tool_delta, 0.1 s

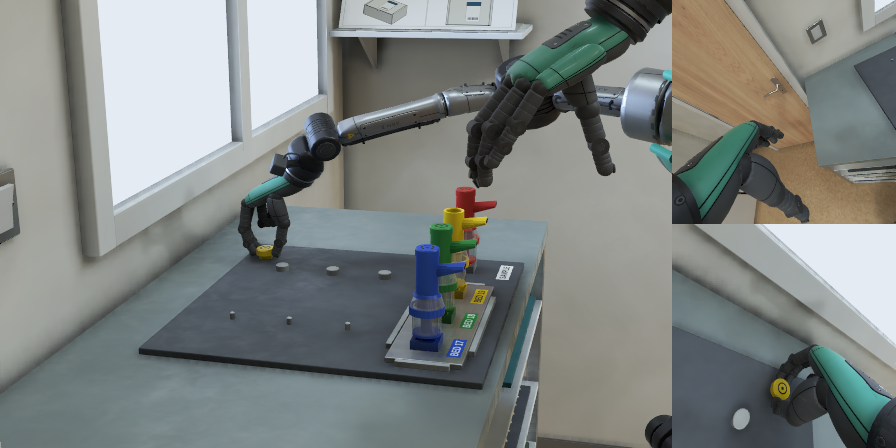R -125 522 1663, 0 100 0, -87 0 49, 24, tips 15 27 124, 24 66 125, 7 66 125, -10 40 64, -21 39 57. L 184 217 926, 1 100 0, 99 -1 11, 96, tips 15 12 123, 21 -106 124, 4 -106 125, -13 -107 122, -28 -104 102. Base. Camera 553, 0 28 96, 100 2 0

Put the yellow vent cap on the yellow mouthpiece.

R500492470500500497486t502519494i499492497m500490496r500500497l501501497 L500500500 B500500500
